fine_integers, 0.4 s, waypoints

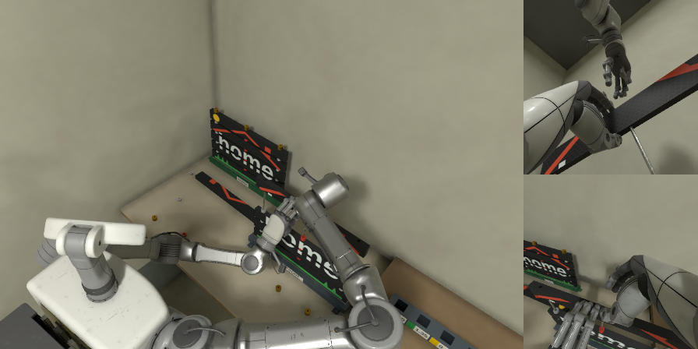R 666 -219 426, 6 45 -89, 99 -13 0, 40, tips 14 23 134, 26 79 136, 7 79 135, -11 43 71. L 663 -183 337, 99 -14 1, 1 0 -100, 40, tips 14 -21 134, 25 -77 136, 7 -77 135, -11 -78 131. Base. Camera -131 -519 1270, 62 39 -68, 56 -83 4
66581,-21865,42625,-20997,-18369,-5087,4004,1398,2260,13406,2558,7908,13554,674,7858,13523,-1085,4305,7079,66329,-18291,33696,-11321,13077,-13132,3986,1373,-2096,13385,2517,-7670,13567,684,-7736,13492,-1052,-7767,13119,0,0,0

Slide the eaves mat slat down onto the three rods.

66575,-21847,36998,-20970,-18380,-5103,4001,1386,2284,13404,2554,7896,13478,673,7828,13571,-1088,4334,7044,66249,-18300,32770,-11337,13071,-13156,2522,1377,-5819,12186,2253,-5693,12959,662,-6597,13198,-1050,-7177,13005,-3,9,3
